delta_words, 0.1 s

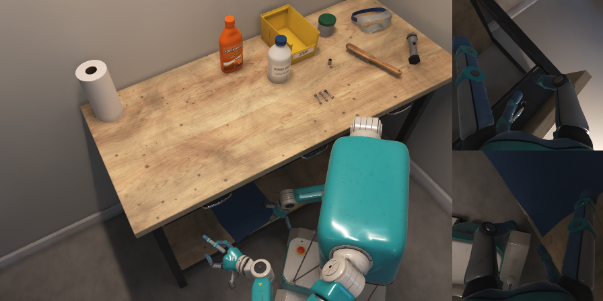R 157 1736 831, -20 98 10, 72 8 69, 50, tips 0 -32 123, 93 0 112, 0 32 123, -93 0 111. L -118 1327 503, -82 31 49, -52 -2 -86, 30, tips 0 22 123, 95 0 110, 0 -22 123, -95 0 110. Camera 2070, -4 82 58, 100 5 0

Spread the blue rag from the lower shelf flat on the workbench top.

R left 1 down 34 away 23 tipaway 3 cw 7 tipright 2 open 1t500500500i503500497m500500500r497500497 L right 0 open 1t500500500i501500499m500500499r499500499
